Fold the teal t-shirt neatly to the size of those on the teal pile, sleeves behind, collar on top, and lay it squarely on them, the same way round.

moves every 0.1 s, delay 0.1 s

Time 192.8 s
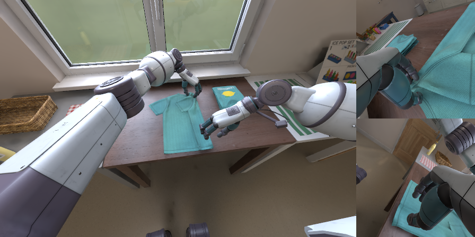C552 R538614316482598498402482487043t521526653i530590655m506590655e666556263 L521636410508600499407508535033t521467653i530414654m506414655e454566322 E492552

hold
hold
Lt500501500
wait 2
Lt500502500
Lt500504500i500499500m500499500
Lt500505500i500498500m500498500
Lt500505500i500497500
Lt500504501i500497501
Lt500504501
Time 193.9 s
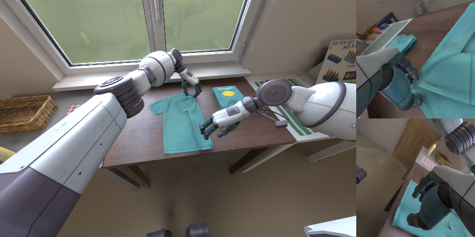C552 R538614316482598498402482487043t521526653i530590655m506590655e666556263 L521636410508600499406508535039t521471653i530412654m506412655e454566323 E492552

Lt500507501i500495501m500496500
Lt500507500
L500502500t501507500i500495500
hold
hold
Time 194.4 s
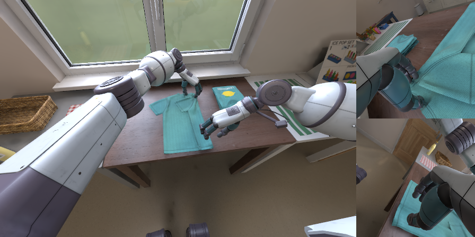C552 R538614316482598498402482487043t521526653i530590655m506590655e666556263 L521635410507600499406507535049t521476653i530407655m506408655e454566323 E492552

Lt501504500m500499500
L500502500t501506500i499497500m500497500
hold
Lt500505500i499497499
L500502500t500504500i500498499m500499500
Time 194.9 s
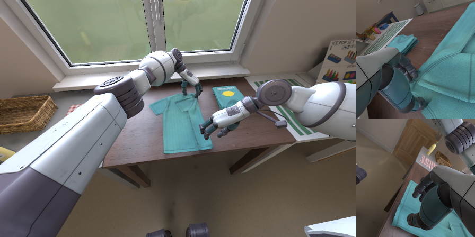C552 R538614316482598498402482487043t521526653i530590655m506590655e666556263 L521635410507600499406507535055t522480653i529404655m506405655e454566323 E492552

Lt500506500i500497500m500498500
L501501500i501499501
Lt500507501i501498501m500496500
Lt500504500i501500500m500498500
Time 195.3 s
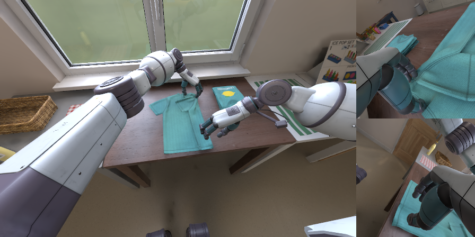C552 R538614316482598498402482487043t521526653i530590655m506590655e666556263 L521635409507600499406507535062t522484653i530402655m506403655e454566323 E492552

L501502500t500505500i500498500m500497500
hold
L500496500t500506500i500496500m500496500
L500489500t500503500i500498500m500499500
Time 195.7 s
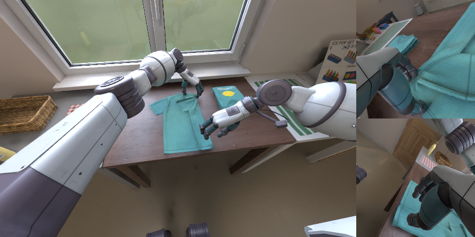C552 R538614316482598498402482487043t521526653i530590655m506590655e666556263 L522635409507600499406507535067t522487653i530400655m506400655e455566323 E492552

L499483500500499500500t500502500i500497500m500497500
L499481499t500498500e485488503
L497480499500497500500i500498500e479487503
L495480498500495501500t500498500m500499500
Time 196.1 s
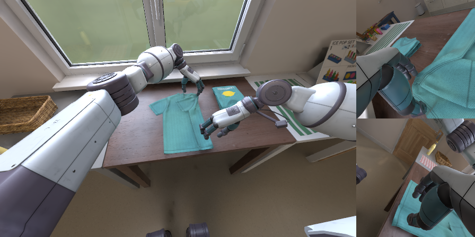C552 R538614316482598498403482487043t521526653i530590655m506590655e666556263 L521629409507600499406507534073t522490653i530397655m506397655e450563323 E492552

L493481496500492502500
L491483495500490502500m500499500
L489485495500488502500
L489488495500488502500
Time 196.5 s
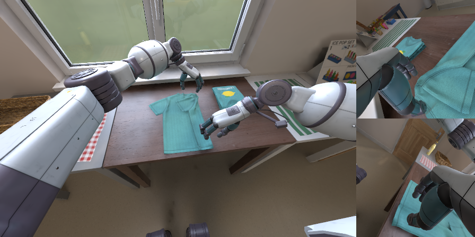C552 R538614316482598498403482487043t521526653i530590655m506590655e666556262 L518621408504600500402504522072t522489653i530396655m506396655e437560323 E492552

L490491495500488502500
L491495495500489502500e474493497
L493498497500492502500e483494498
Le493498499
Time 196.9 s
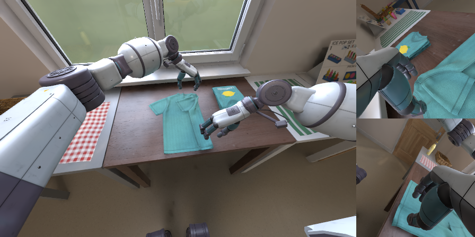C552 R538614316482598498403482487043t521526653i530590655m506590655e666556263 L514618406500600500400500505072t522489653i530396655m506396655e424557321 E492552

hold
hold
R494500500500500499500 L494498498499499499500t500499500m500501500
R488500500500500498500t500501500i500499500m500499500 L488497496t500496500i500501500
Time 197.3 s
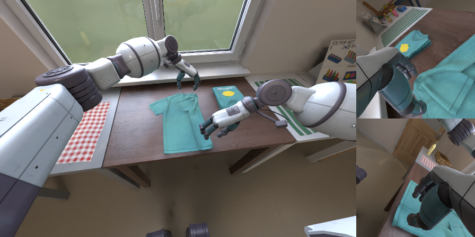C552 R538614316482598498402482487043t521526653i530590655m506590655e666556262 L514618405499600500400499504072t522489653i530396655m506396655e422557321 E492552

R484500499500499498500 L483496495500498500500t500488500i500507500m500504500
R482500499500499498500 L482496494500497500500t500497500i500502500m500503500e477495494
R481501499501500497500 L480496493500497500500t500499500i500501500m500501500
R479501499 L478497492500497500500t500495499i500504499m500504499
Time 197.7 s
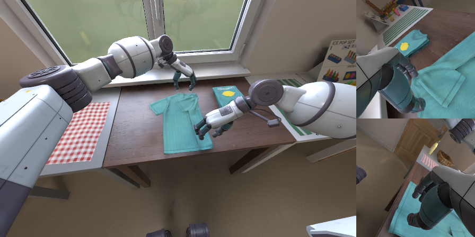C552 R532614316485599498402485486042t521527653i530589655m506589655e663561268 L507616403500600500400500500062t522482653i530400655m506399655e415556319 E492552

R478501499500500497500t500501500i500499500m500499500e486513522 L476498492500497500500t499500500i500502500m500502500
R477501499500500497500 L475498492499497499500t500497500i500505500m500505500
R476501499501500497500t500503500i500497500 L474498492499497499500i500501500m500501500
R475502498501500498500t500501500i500499500m500499500 L474500491t501491499i500506499m500502499e474498488
